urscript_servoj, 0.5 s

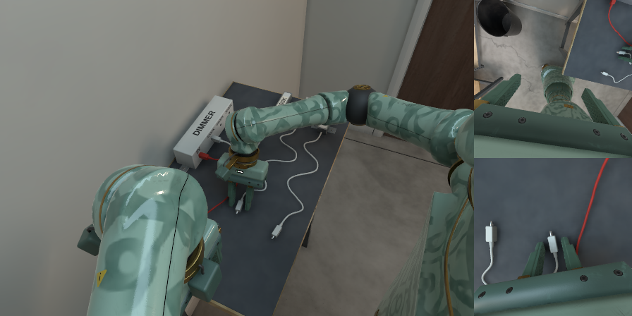R joints 70 39 -63 96 115 -103 -14, 510 -143 17, -3 35 -94, 99 12 1, 31. L joints 146 37 -108 107 164 -112 100, 416 161 293, 1 0 -100, 0 -100 0, 110. Torso joints 292. Base. Camera 272 256 743, 32 -56 -77, -90 -43 -7
servoj([1.2205, 0.6727, -1.0909, 1.6681, 2.0034, -1.7964, -0.2524]) # right
rq_move(184) # right
servoj([2.5436, 0.6515, -1.8899, 1.8588, 2.8587, -1.9461, 1.7499]) # left
rq_move(0) # left
set_torso([0.292])
set_base([0.000, 0.000, 0.0000])

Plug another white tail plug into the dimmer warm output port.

rq_move(255) # right
set_base([0.000, 0.000, 0.0001])
